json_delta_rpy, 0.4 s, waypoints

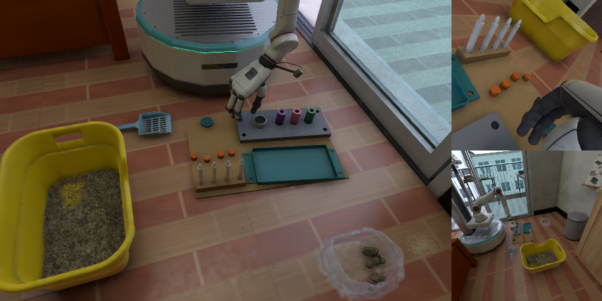R 476 82 82, -1 -1 -100, 41 -91 0, 46, tips 21 32 176, 34 100 178, 9 99 177, -14 57 86, -31 56 79. Base. Camera 1289 -137 895, -61 11 -78, 13 99 4

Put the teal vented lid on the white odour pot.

{"arm": {"position": {"x": -23.3, "y": -106.6, "z": -12.8}, "rotation": {"roll": -0.1, "pitch": -0.1, "yaw": -10.6}, "grip": 0.35, "thumb": {"thumb_x": 0.1, "thumb_y": -0.4, "thumb_z": 0.0}, "index": {"index_x": 0.0, "index_y": 0.2, "index_z": 0.0}, "middle": {"middle_x": 0.0, "middle_y": 0.9, "middle_z": 0.4}, "ring": {"ring_x": -0.3, "ring_y": 0.2, "ring_z": 7.7}, "little": {"little_x": 0.5, "little_y": 0.1, "little_z": 4.6}}, "base": {"forward": 0.1, "left": 0.0, "turn_left": 0.0}}
